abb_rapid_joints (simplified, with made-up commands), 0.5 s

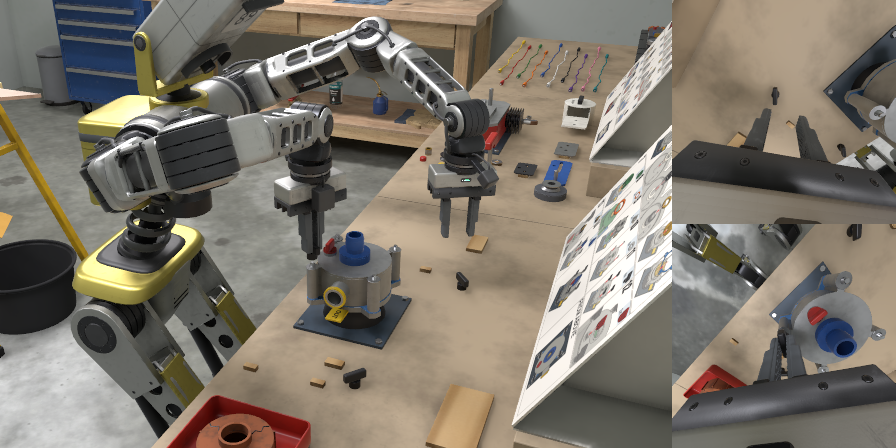R joints 119 36 -105 126 -69 79 -59, 315 -98 160, 0 0 -100, 59 81 0, 9. L joints 114 12 -125 70 -56 74 -21, 532 83 130, 0 0 -100, -91 -40 0, 36. Torso joints 345. Base. Camera 666 -1103 728, -26 85 -45, 96 29 0
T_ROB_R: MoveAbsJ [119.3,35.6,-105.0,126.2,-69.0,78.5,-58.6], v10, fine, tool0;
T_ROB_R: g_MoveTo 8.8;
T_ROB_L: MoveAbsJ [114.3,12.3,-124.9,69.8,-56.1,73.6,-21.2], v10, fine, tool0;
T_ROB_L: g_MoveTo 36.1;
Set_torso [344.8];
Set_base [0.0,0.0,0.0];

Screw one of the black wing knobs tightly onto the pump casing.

T_ROB_R: MoveAbsJ [117.9,35.4,-106.2,126.8,-71.3,77.2,-57.9], v30, fine, tool0;
T_ROB_R: g_MoveTo 0.0;
T_ROB_L: MoveAbsJ [106.3,12.4,-125.5,66.3,-60.6,69.1,-12.1], v150, fine, tool0;
Set_base [-0.2,0.0,0.0];
